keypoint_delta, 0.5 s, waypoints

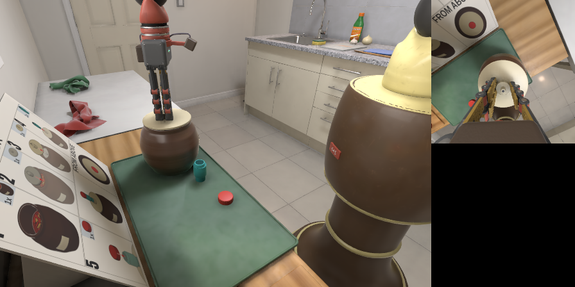R -138 248 586, 0 100 0, -3 0 100, 32. Camera 431, 0 52 85, 100 1 0

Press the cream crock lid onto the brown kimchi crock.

R500511501500501508500501491
